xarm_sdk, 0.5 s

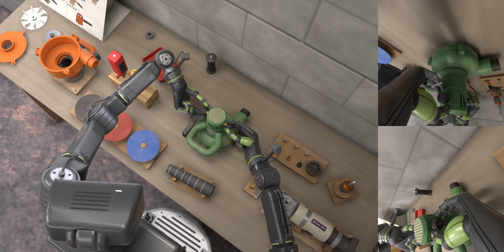R 518 -38 146, 6 100 -1, 79 -5 -61, 29, tips 16 25 124, 24 68 125, 6 69 125, -10 41 59, -22 40 53. L 525 76 145, -7 -100 0, 47 -4 88, 31, tips 15 -24 124, 24 -69 125, 7 -70 125, -10 -42 59, -22 -40 53. Base. Camera 92 -218 1363, 27 23 -93, 55 -83 -5
right.set_servo_cartesian([518.0, -38.3, 146.1, -90.7, -52.7, -3.0])
right.set_gripper_position(254)
right.move_thumb(15.5, 24.7, 123.7)
right.move_index(24.0, 67.6, 125.0)
right.move_middle(6.0, 69.1, 124.8)
right.move_ring(-10.1, 41.4, 58.9)
right.move_little(-21.7, 39.7, 52.9)
left.set_servo_cartesian([524.6, 75.7, 144.6, 90.2, 27.9, -4.0])
left.set_gripper_position(273)
left.move_thumb(14.9, -23.6, 124.2)
left.move_index(23.6, -69.1, 125.1)
left.move_middle(6.8, -70.0, 125.3)
left.move_ring(-10.3, -42.3, 58.7)
left.move_little(-21.8, -40.1, 52.6)
base.move(0.0, 0.0, 0.0)

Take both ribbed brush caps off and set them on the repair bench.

right.set_servo_cartesian([518.8, -38.0, 144.9, -90.0, 4.9, -4.0])
right.set_gripper_position(278)
right.move_thumb(15.5, 23.9, 123.6)
right.move_index(23.9, 69.2, 125.6)
right.move_middle(5.9, 69.7, 124.7)
right.move_ring(-10.0, 40.1, 65.3)
right.move_little(-22.1, 39.9, 57.7)
left.set_servo_cartesian([524.7, 76.4, 144.3, 89.6, -26.6, -4.1])
left.set_gripper_position(282)
left.move_thumb(15.0, -22.8, 124.2)
left.move_index(23.5, -69.8, 125.1)
left.move_ring(-10.2, -39.8, 64.0)
left.move_little(-20.8, -38.8, 59.3)
base.move(0.1, 0.1, 0.0)
